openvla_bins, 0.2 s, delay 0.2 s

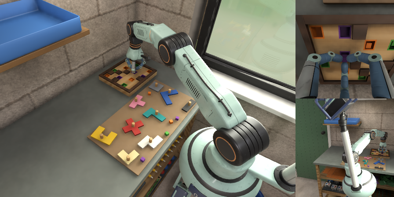R -77 -167 1169, -7 71 70, -91 24 -33, 13, tips 0 -15 133, 13 7 132, -13 7 133. Base. Camera 737, 7 -72 -69

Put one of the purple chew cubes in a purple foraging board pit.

127 133 132 128 128 128 0 128 128 128 128 128 128 128 128 128 128 128 128
